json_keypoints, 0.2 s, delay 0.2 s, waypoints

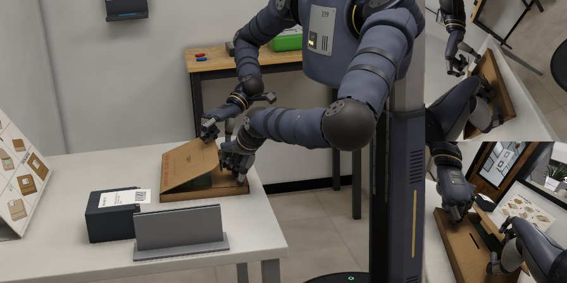R 374 -145 63, 39 22 -89, 83 33 45, 29, tips 16 18 107, 16 82 107, 6 43 72, -10 41 64, -21 39 57. L 371 7 18, 31 -6 -95, 16 99 -1, 9, tips 15 -30 103, 18 -63 104, 7 -43 72, -10 -40 65, -22 -39 58. Camera 812 1284 616, -27 -90 -34, -94 32 -9
{"right": {"points": [326.5, -171.6, 170.2, 353.5, -152.8, 52.2, 394.2, -136.5, 74.3], "thumb": [15.9, 18.3, 106.7], "index": [15.5, 81.9, 106.5], "middle": [6.4, 43.1, 72.3], "ring": [-10.1, 40.6, 63.5], "little": [-21.4, 39.4, 57.2]}, "left": {"points": [334.2, 15.0, 131.8, 373.5, 21.5, 17.7, 368.8, -6.7, 18.1], "thumb": [15.4, -29.6, 103.4], "index": [18.2, -63.2, 103.9], "middle": [6.7, -43.2, 72.3], "ring": [-10.0, -40.2, 64.9], "little": [-21.7, -39.3, 58.2]}}

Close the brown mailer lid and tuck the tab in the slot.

{"right": {"points": [341.5, -166.6, 172.5, 349.2, -159.3, 50.6, 391.0, -139.9, 63.9], "thumb": [15.7, 18.3, 106.4], "index": [16.0, 77.0, 107.3], "middle": [6.4, 44.1, 76.2], "ring": [-9.8, 40.2, 65.0], "little": [-21.2, 39.2, 58.9]}, "left": {"points": [337.7, 16.7, 117.5, 376.7, 27.6, 3.4, 371.7, -4.8, 3.3], "thumb": [16.8, -27.2, 106.5], "index": [17.1, -66.6, 108.1], "middle": [6.7, -43.3, 72.5], "ring": [-10.0, -40.3, 64.6], "little": [-21.0, -40.0, 56.4]}}
